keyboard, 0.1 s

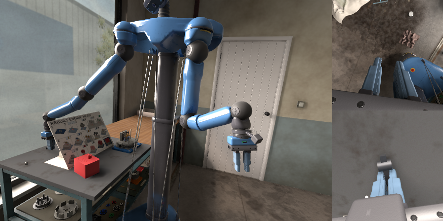R -766 502 1033, 1 100 0, 23 0 97, 8. L 321 301 565, 10 98 -15, -99 11 6, 24. Base. Camera 527, 1 17 99, 100 -8 0

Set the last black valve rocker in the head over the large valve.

R> a6 r15 x8
